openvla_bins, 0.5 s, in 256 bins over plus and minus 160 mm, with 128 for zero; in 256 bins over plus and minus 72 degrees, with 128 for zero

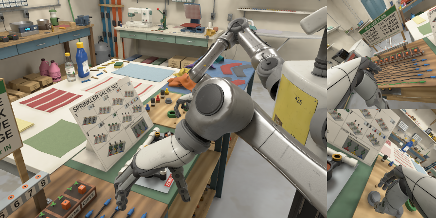R 107 40 1369, -1 89 46, -81 -27 51, 42, tips 14 22 134, 26 80 136, 7 80 135, -11 43 71. L -17 170 518, 0 89 46, 100 -1 3, 104, tips 9 10 133, 25 -112 135, 7 -113 135, -11 -113 131. Base. Camera 1567, 1 -89 -46

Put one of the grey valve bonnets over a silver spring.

127 148 139 129 128 127 103 128 128 128 128 128 127 128 128 128 128 128 128 128 128 128 128 128 128 255 128 128 128 128 128 128 128 128 128 128 128 128 128 128 128
